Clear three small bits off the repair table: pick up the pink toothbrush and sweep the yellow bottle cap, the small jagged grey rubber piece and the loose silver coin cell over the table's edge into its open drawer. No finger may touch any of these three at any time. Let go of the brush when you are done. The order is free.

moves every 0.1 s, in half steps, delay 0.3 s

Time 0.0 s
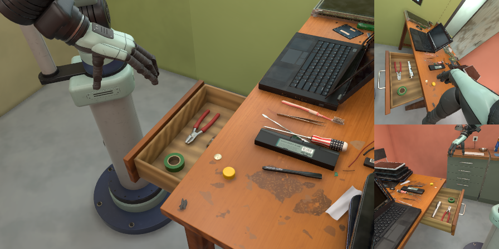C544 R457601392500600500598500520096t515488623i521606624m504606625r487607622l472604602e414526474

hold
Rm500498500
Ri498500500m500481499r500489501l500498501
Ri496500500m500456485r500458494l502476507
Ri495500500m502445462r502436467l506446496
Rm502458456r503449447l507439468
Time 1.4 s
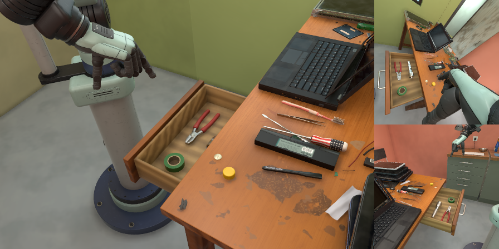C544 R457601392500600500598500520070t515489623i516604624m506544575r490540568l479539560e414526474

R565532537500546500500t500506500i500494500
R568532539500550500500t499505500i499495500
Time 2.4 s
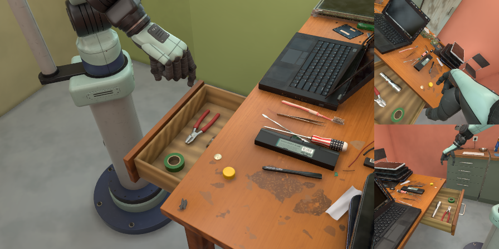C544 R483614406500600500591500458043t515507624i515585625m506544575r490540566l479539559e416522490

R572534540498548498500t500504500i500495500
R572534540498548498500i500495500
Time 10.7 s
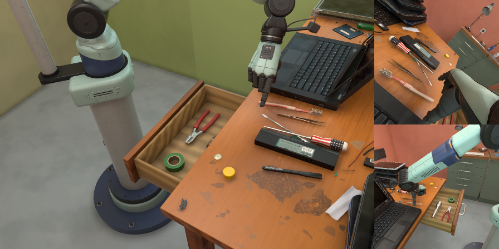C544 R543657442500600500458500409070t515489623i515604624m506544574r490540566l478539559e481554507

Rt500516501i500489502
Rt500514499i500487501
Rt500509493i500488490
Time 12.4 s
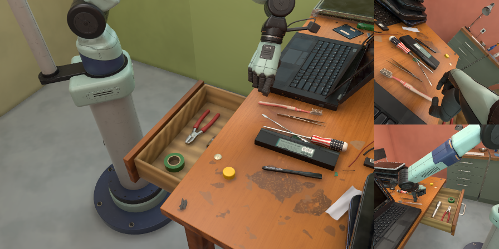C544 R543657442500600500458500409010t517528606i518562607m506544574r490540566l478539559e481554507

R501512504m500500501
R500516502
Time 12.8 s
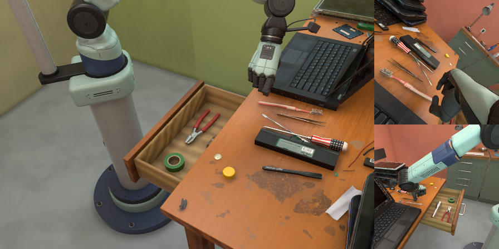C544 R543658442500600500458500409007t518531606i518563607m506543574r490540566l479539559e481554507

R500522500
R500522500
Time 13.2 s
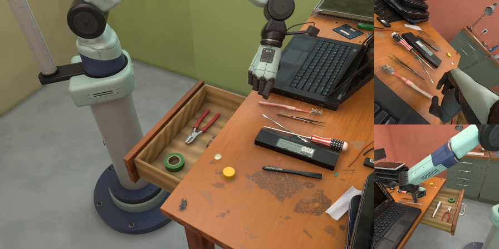C544 R543661443500600501460500409008t518530606i518563608m506543574r490540566l479539559e483555507

R500520500
R500514500
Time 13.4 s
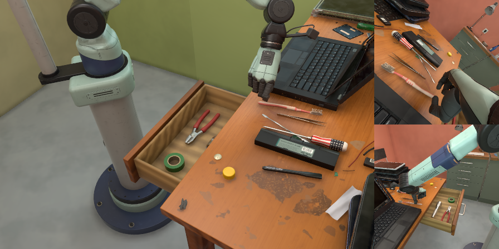C544 R543663442499600501459500409008t518530606i518563608m506543574r490540566l479539559e483556507

R500508500
hold
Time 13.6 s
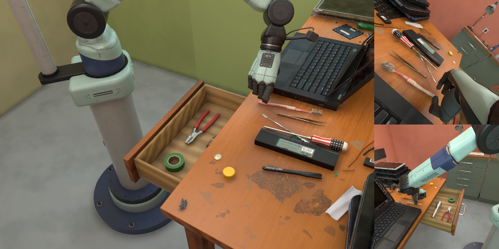C544 R543665443500600501460500409008t518530606i518563608m506543574r490540566l479539559e484557507

hold
hold
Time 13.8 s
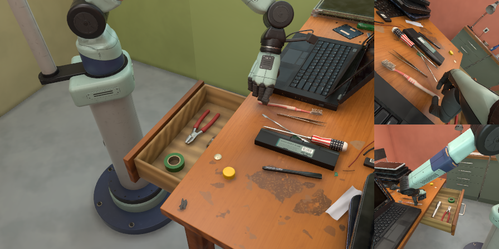C544 R543666443500600501459500409008t518530606i518563608m506543574r490540566l479539559e485558507

R500502500500498500500
R498506500500496500500
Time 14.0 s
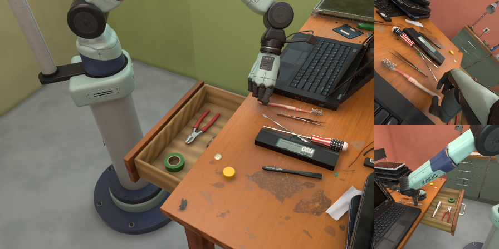C544 R543666443500600501459500409008t518530606i518563608m506543574r490540566l479539559e485558507

R498510500
R500512498500494500500
R500514498
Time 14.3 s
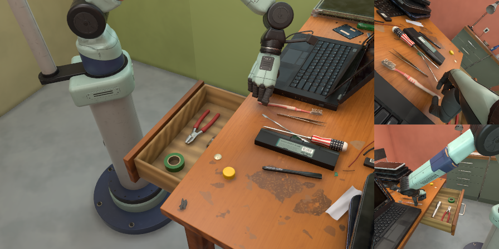C544 R543667442500600501460500408008t518530606i518563608m506543574r490540566l479539559e485558507

R500514498
R500514500
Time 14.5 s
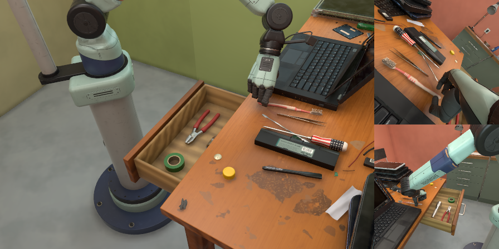C544 R543668443500600501461500408008t518530606i518563608m506543574r490540566l479539559e485558507

R500512500
R500512500
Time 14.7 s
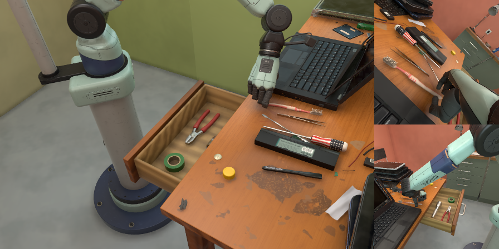C544 R543669442499600501463500407008t518530606i518563608m506543574r490540566l479539559e485558507

R500512500
R500512500e503502495
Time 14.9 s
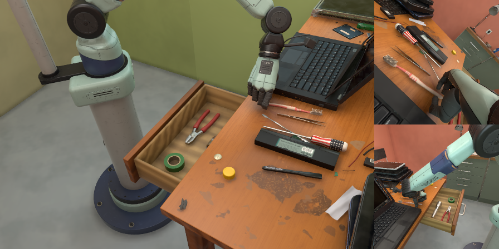C544 R543670442499600501463500407008t518530606i518563608m506543574r490540566l479539559e486559507

R500512500e503502495
R500500500
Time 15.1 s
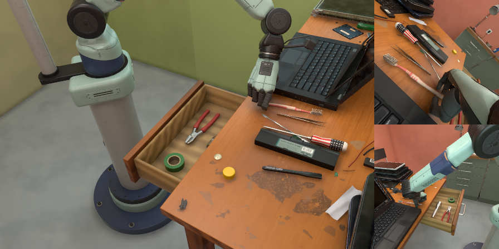C544 R543671442499600501463500407008t518530606i518563608m506543574r490540566l479539559e486560507

hold
hold
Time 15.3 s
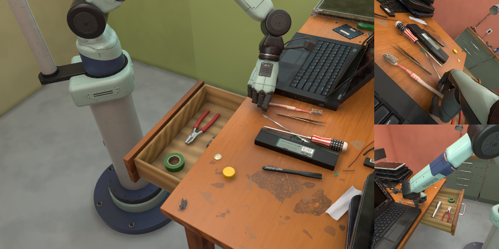C544 R543672442500600501463500407008t518530606i518563607m506543574r490540566l479539559e486560507

hold
hold
Ri500501501
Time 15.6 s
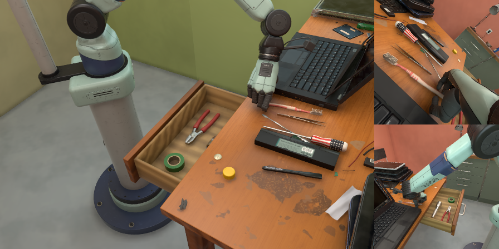C544 R543672442500600501463500407008t518530606i518563607m506543574r490540566l479539559e486560507

Rt500501500i500500501
Rt500505500i500496500
Ri500495500
hold
Rt500502500i501495500
Ri501495500
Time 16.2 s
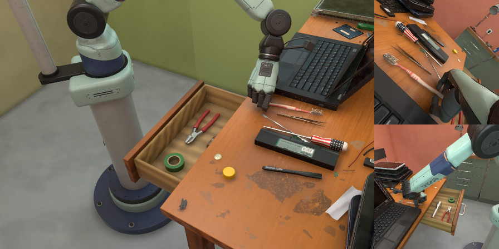C544 R543672442500600501463500407007t518531606i518563608m506543574r490540566l479539559e486560507

Rt500497500i500498500
Rt500501498i500497498m500500499r500500499
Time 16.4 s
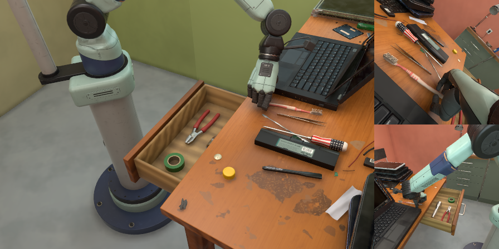C544 R543672442499600501463500407002t518534606i518559608m506543574r490540566l479539559e486560507

Rt500502498i500498498m500500498r500500498l500500499
Rt500504498i501497498m500500497l500500498
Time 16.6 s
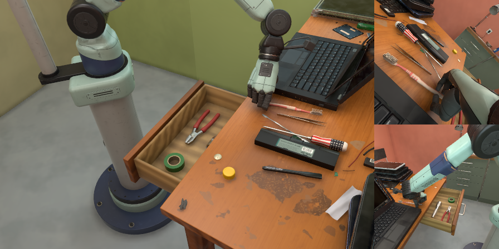C544 R543672442499600501463500407001t518535607i519557608m506543574r490540566l479539559e486560507

Rt500503499r500500498
hold
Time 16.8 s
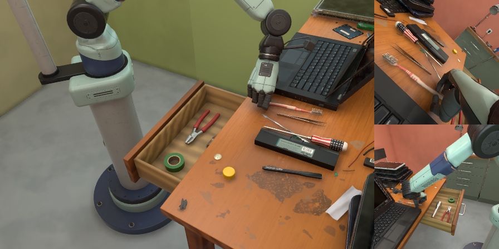C544 R543672442500600501463500407001t518533606i519557608m506543574r490540566l479539559e486560507

Ri500496499
hold
